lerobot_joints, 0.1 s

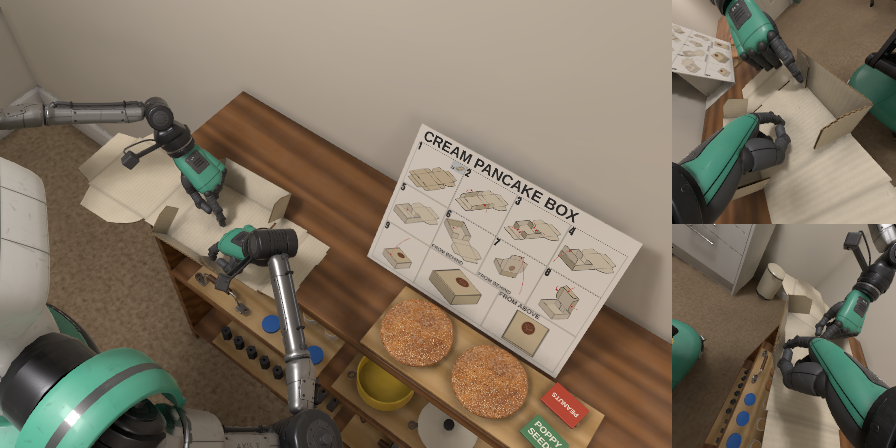R joints 44 31 -51 102 67 -71 -34, 441 -8 786, 0 -1 -100, 11 99 -1, 0, tips 33 78 94, 28 111 121, 5 40 64, -10 38 59, -22 37 55. L joints 82 48 -91 82 108 -57 -64, 523 170 778, 1 11 -99, -4 99 11, 0, tips 33 -78 94, 29 -110 121, 5 -40 64, -10 -38 59, -22 -37 55. Torso joints 222. Base. Camera 13 -578 1948, 45 35 -82, 61 -79 0
{"right_j1.pos": 44.5, "right_j2.pos": 30.7, "right_j3.pos": -50.6, "right_j4.pos": 102.3, "right_j5.pos": 67.0, "right_j6.pos": -70.7, "right_j7.pos": -34.2, "right_grip.pos": 0, "right_thumb_x.pos": 32.6, "right_thumb_y.pos": 77.9, "right_thumb_z.pos": 94.0, "right_index_x.pos": 27.9, "right_index_y.pos": 110.9, "right_index_z.pos": 120.6, "right_middle_x.pos": 5.3, "right_middle_y.pos": 39.7, "right_middle_z.pos": 64.3, "right_ring_x.pos": -9.9, "right_ring_y.pos": 38.0, "right_ring_z.pos": 58.8, "right_little_x.pos": -22.0, "right_little_y.pos": 37.0, "right_little_z.pos": 54.9, "left_j1.pos": 81.5, "left_j2.pos": 47.5, "left_j3.pos": -91.2, "left_j4.pos": 82.4, "left_j5.pos": 108.3, "left_j6.pos": -57.3, "left_j7.pos": -63.6, "left_grip.pos": 0, "left_thumb_x.pos": 32.6, "left_thumb_y.pos": -78.2, "left_thumb_z.pos": 94.1, "left_index_x.pos": 28.7, "left_index_y.pos": -109.9, "left_index_z.pos": 120.9, "left_middle_x.pos": 5.2, "left_middle_y.pos": -39.7, "left_middle_z.pos": 63.9, "left_ring_x.pos": -9.9, "left_ring_y.pos": -37.5, "left_ring_z.pos": 58.6, "left_little_x.pos": -22.3, "left_little_y.pos": -37.4, "left_little_z.pos": 54.5, "t1.pos": 221.9, "forward.pos": 0.0, "left.pos": 0.0, "turn_left.pos": 0.0}

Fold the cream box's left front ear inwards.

{"right_j1.pos": 45.7, "right_j2.pos": 30.5, "right_j3.pos": -50.1, "right_j4.pos": 100.6, "right_j5.pos": 68.3, "right_j6.pos": -71.6, "right_j7.pos": -35.6, "right_grip.pos": 0, "right_thumb_x.pos": 32.6, "right_thumb_y.pos": 77.8, "right_thumb_z.pos": 94.2, "right_index_x.pos": 29.9, "right_index_y.pos": 110.1, "right_index_z.pos": 120.9, "right_middle_x.pos": 5.4, "right_middle_y.pos": 39.8, "right_middle_z.pos": 64.2, "right_ring_x.pos": -9.9, "right_ring_y.pos": 38.1, "right_ring_z.pos": 58.8, "right_little_x.pos": -21.4, "right_little_y.pos": 37.0, "right_little_z.pos": 55.4, "left_j1.pos": 81.7, "left_j2.pos": 47.1, "left_j3.pos": -92.0, "left_j4.pos": 82.2, "left_j5.pos": 106.8, "left_j6.pos": -57.3, "left_j7.pos": -62.6, "left_grip.pos": 0, "left_thumb_x.pos": 32.5, "left_thumb_y.pos": -78.1, "left_thumb_z.pos": 94.1, "left_index_x.pos": 26.9, "left_index_y.pos": -103.9, "left_index_z.pos": 122.9, "left_middle_x.pos": 5.2, "left_middle_y.pos": -39.7, "left_middle_z.pos": 63.8, "left_ring_x.pos": -10.2, "left_ring_y.pos": -37.7, "left_ring_z.pos": 59.3, "left_little_x.pos": -22.1, "left_little_y.pos": -37.3, "left_little_z.pos": 54.5, "t1.pos": 221.6, "forward.pos": -0.1, "left.pos": 0.0, "turn_left.pos": 0.0}
